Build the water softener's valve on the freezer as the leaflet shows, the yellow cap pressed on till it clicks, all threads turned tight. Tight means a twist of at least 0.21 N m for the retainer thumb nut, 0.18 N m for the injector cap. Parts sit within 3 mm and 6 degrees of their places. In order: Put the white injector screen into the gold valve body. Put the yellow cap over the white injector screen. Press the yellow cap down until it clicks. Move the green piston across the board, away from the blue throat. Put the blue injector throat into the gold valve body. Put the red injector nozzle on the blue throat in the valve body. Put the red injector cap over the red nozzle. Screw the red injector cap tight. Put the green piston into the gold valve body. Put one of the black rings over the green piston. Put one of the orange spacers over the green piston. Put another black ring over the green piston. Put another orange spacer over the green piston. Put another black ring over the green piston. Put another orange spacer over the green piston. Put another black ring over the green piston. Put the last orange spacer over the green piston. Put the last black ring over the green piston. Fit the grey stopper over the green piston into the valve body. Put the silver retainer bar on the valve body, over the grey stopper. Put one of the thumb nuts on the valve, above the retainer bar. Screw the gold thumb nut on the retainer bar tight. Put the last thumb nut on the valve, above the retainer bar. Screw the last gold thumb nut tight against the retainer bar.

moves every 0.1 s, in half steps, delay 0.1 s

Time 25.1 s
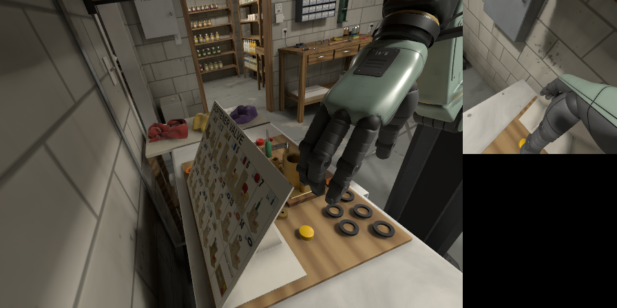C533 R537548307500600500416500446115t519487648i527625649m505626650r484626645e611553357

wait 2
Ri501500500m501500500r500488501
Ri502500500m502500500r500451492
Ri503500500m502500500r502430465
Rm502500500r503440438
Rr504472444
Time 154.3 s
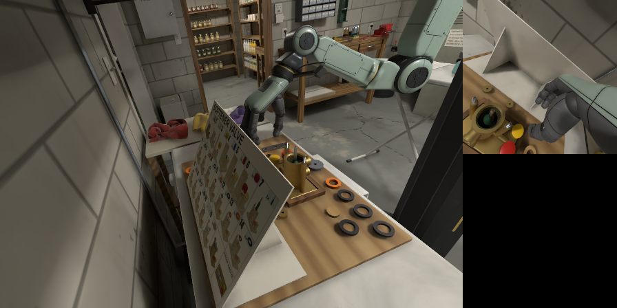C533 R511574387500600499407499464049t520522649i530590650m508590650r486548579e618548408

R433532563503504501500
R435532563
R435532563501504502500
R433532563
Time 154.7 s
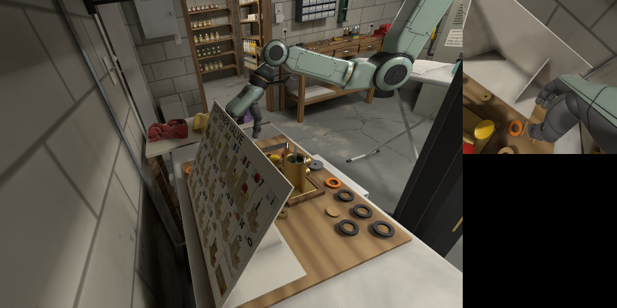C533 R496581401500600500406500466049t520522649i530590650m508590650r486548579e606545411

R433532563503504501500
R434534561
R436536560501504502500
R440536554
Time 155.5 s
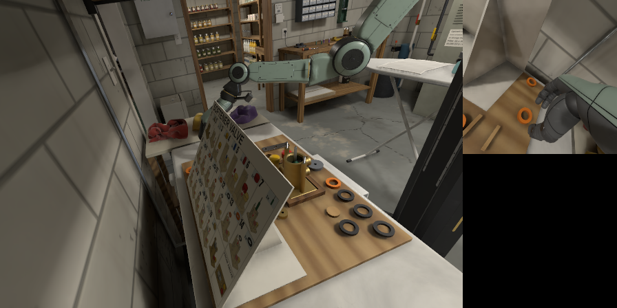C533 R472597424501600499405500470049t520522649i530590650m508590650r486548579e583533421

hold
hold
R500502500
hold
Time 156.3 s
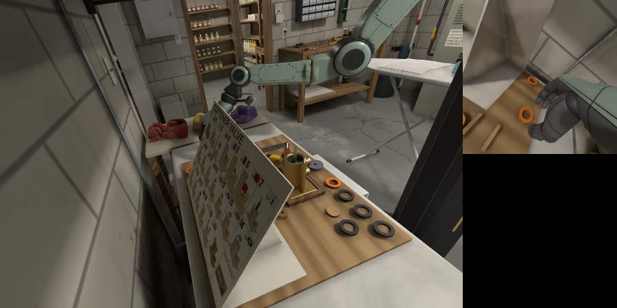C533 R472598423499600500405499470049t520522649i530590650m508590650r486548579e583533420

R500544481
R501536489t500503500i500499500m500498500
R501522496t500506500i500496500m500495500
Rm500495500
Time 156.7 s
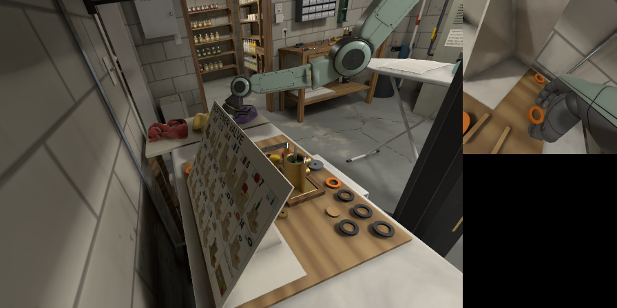C533 R472608420500600500405500470047t520523649i530589650m508589650r486548579e583533419

R500504500t500506500i500496500m500495500
Rt500506499i500496500m500495500
Ri500496500m500495500
Rt500506499i500496500m500495500
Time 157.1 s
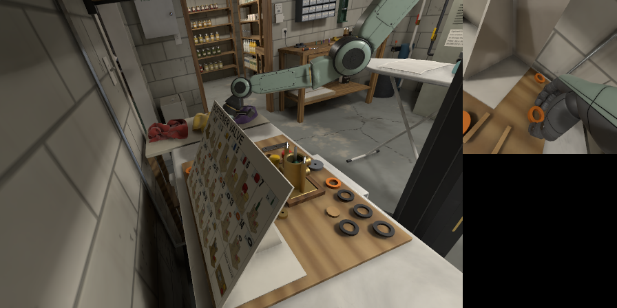C533 R472608420500600500405500470039t520525649i530584650m508583650r486548579e582533419

Rt500502500i500496500m500499500
Rt500501500i500496500m500501500
Rt500502500i500501500m500499500
Rt500507499i500499500m500497499
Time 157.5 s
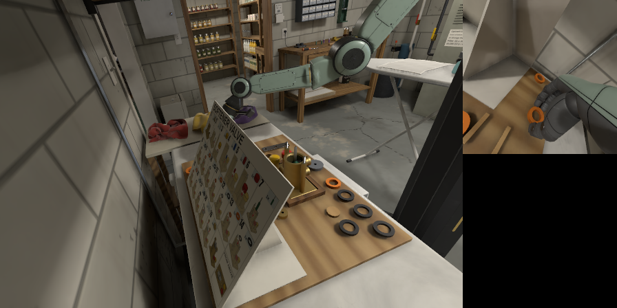C533 R472608420500600500405500470037t520524649i531580650m508581650r486548579e582533419

R500502500t501511498i500498499m500495498r500501497
R500496500t501513498i500496499m500495498r500500496
R503474497
R508450493i499495499m500494499r500500497
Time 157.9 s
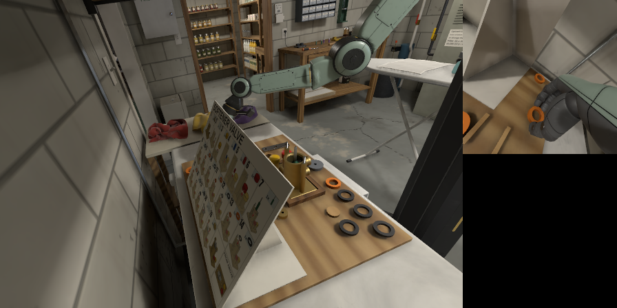C533 R472607420500600500405500470034t520527649i531581650m508580650r486549576e582533419

R526442476r500500497
R546448461r500500497
R559452450r500501497
R566454439t500511498r500501497
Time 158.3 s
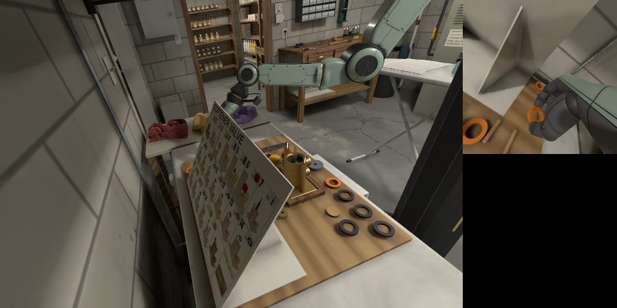C533 R479594414499600500405499470034t520527649i530581650m508580650r486548573e591538416

R571458435
R573458435r500501497
R573458435
R573458435
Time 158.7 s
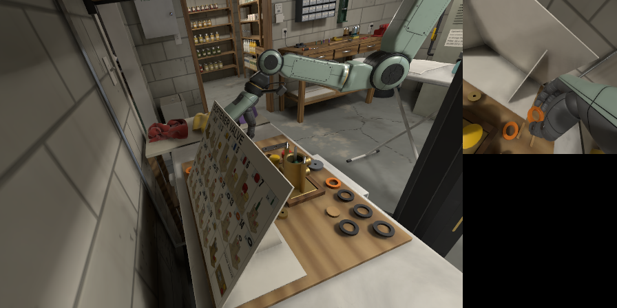C533 R495584400499600500405499470034t520527649i530581650m508580650r486550569e606544411

R573458435r500502499
R571458435
R573458435
R573458435
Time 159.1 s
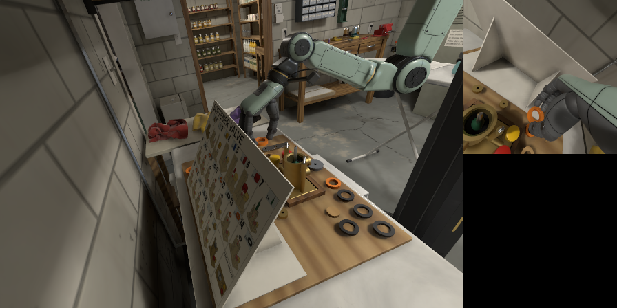C533 R511575385499600500405499470034t520527649i530581650m508580650r486552568e618548407

R573458435
R571458435
R558478448
R537508466
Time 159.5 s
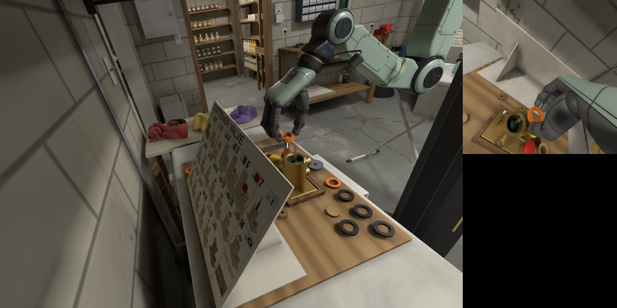C533 R527566371499600500405499470034t520527649i530581650m508580650r486552568e627549406

R518528483
R504534494
R500538500
R500548500
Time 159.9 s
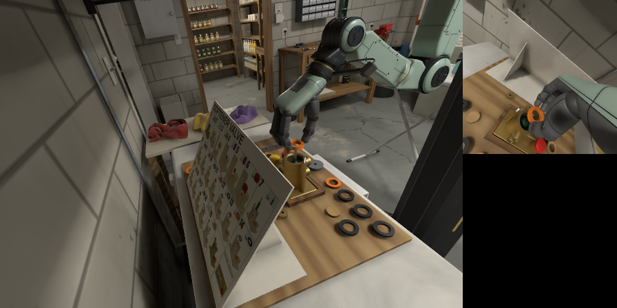C533 R531572368500600500405500470034t520527649i530581650m508580650r486552568e632549407

R502544499
R502532499
R500520500
hold
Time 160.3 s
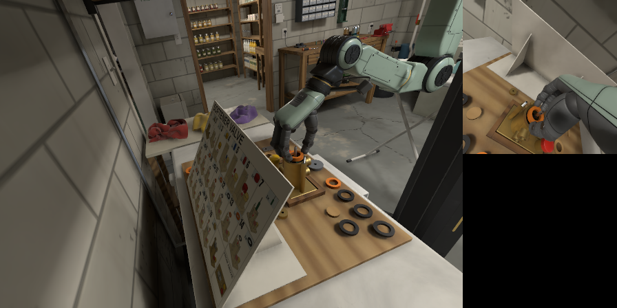C533 R531580368500600500405500470034t520527649i530581650m508580650r486552568e635550408

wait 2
Rt500509498i500496499m499495498
Rt500504499i500499499m500498499
Rt500499500i500501500m501500500
Rm500501500
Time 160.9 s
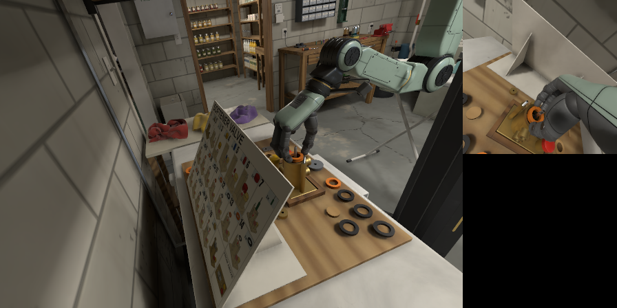C533 R531581368500600500405500470035t520526649i531581649m508580650r486552568e636550408

Ri500501500m500501500
Rt500499500i500501500m500502500
Rt500498500i500503500m500503500
Rt500495500i500506500m500507500r500499502
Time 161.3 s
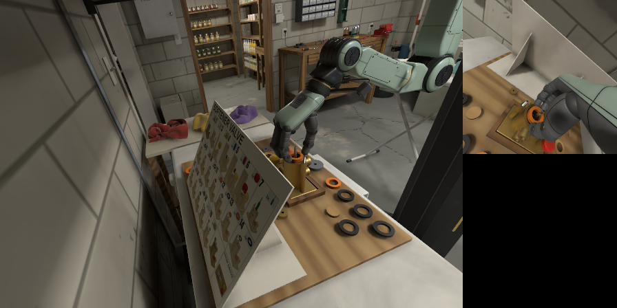C533 R531581368500600500405500470038t520524649i531582650m509582650r486552568e636550408

Rt500497500m500508500r500497507
Rt500500499m500505500r500497508
Rt500502500r500498508
Rr500499505
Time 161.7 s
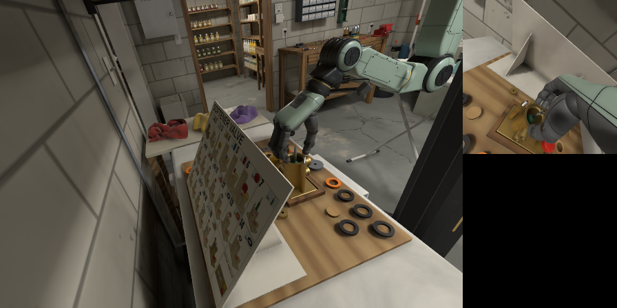C533 R531581368500600500405500470047t520522648i531588650m509589650r486549575e636550408

Rr500500503
Rr500500502
hold
R500498500
R500482500
R500458500
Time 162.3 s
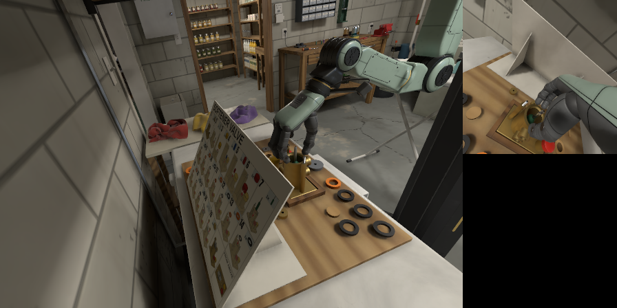C533 R531580368500600500405500470046t520523649i531588650m509589650r486548579e636550408

R503432497
R510416492
R522426484502502499500
R533450474501504497500t500499500i500502501m500501500
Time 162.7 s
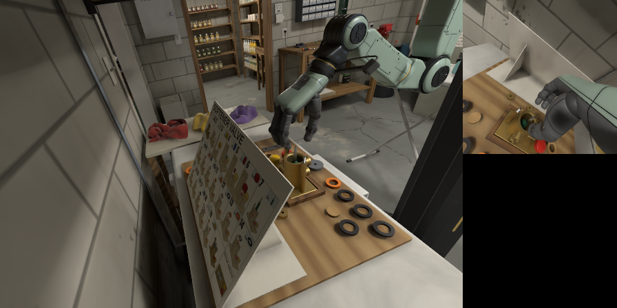C533 R532567367499600500405499470046t520523649i531588650m509589650r486548579e631549407

R541484467499514498500
R545516465500526500500i500501500
R550544462501528502500
R553562458500526500500
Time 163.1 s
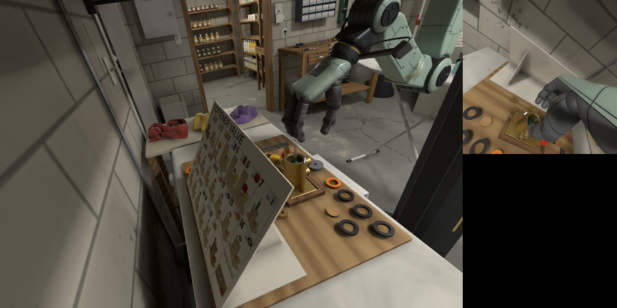C533 R540562361499600500402499481048t520522649i531590650m509590650r486548579e634549407

R555570458500522500500
R553572458500520500500
R553572458500522500500
R553570458498522501500
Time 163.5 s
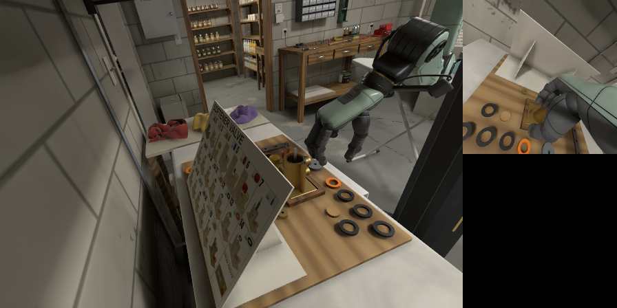C533 R552577352499600501400499500048t520522649i531590650m509590650r486548579e641549412

R552568461498520501500
R551566463500520500500
R540552469499516498500
R526536478497510499500
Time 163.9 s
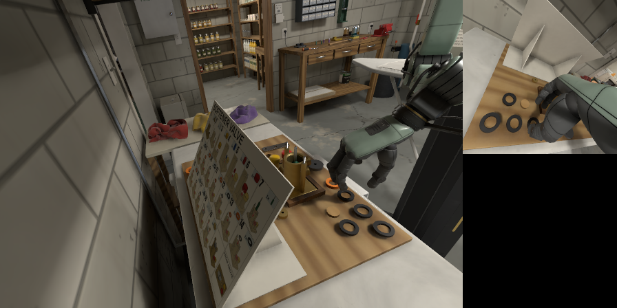C533 R564592343497600501401497516048t520522649i531590650m509590650r486548579e641549414

R513518489497506499500
R505506496
hold
hold
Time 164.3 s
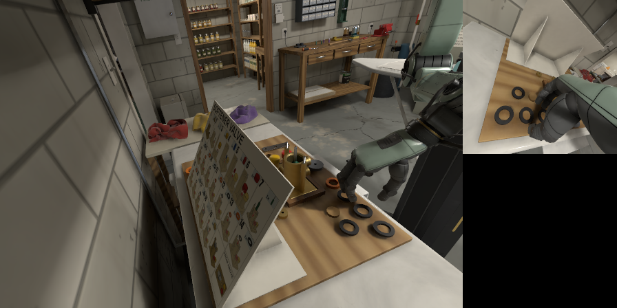C533 R568598340498600501402498522048t520522649i531590650m509590650r486548579e640549413

hold
R495520491
R490538482
R493542486
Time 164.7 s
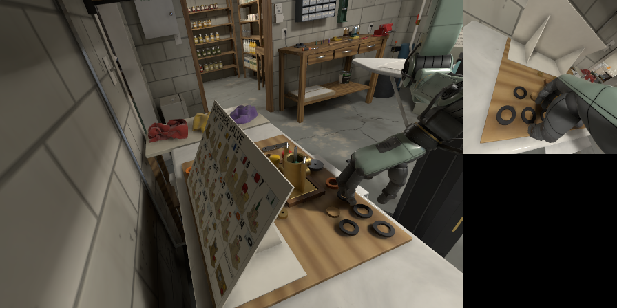C533 R567601338498600501402498521048t520522649i531590650m509590650r486548579e639550412

R497536491t500502500i500499500m500498500
R499522496t500506500i500495500m500494500
R500508500
Rt500505500i500496500m500494500
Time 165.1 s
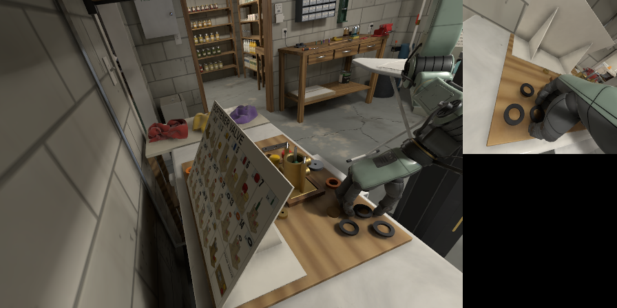C533 R567607337498600501402498521042t520526649i531587650m509587650r486548579e638550410

Rt500504500i500496500m500494500
Rt499500500i500496500m500499500
Ri500496500
Rt500504499i499500500m500497499
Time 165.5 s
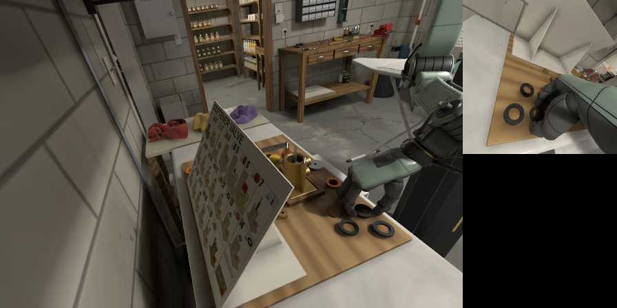C533 R567607337498600500402498521037t520527649i531583650m509583651r486548579e638550410

Rt501509498i500499499m499494498r500500498
Rt501512498i500498499m499494498r500500496
Rt501510498i500496499
R500498500r500500496
